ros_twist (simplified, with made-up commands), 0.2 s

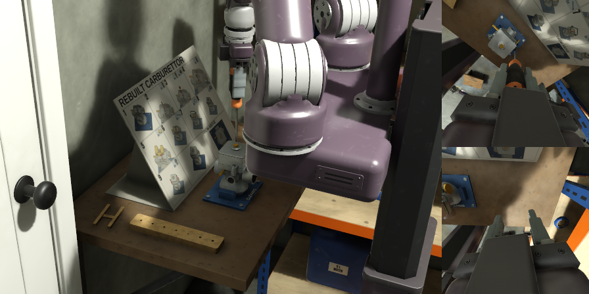R 287 -397 172, -1 1 -100, 22 -97 -1, 50. L 302 -220 264, 0 1 -100, 56 -83 -1, 33. Base. Camera -191 1050 852, 34 -81 -48, -92 -40 3

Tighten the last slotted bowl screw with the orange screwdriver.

right_twist: {linear: {x: 0.000, y: 0.000, z: 0.000}, angular: {x: 0.00, y: 0.00, z: 0.00}}
right_gripper: {position: 0.050}
left_twist: {linear: {x: 0.004, y: -0.009, z: 0.001}, angular: {x: -0.03, y: 0.01, z: -2.18}}
left_gripper: {position: 0.023}
cmd_vel: {linear: {x: 0.000, y: 0.000}, angular: {z: 0.00}}
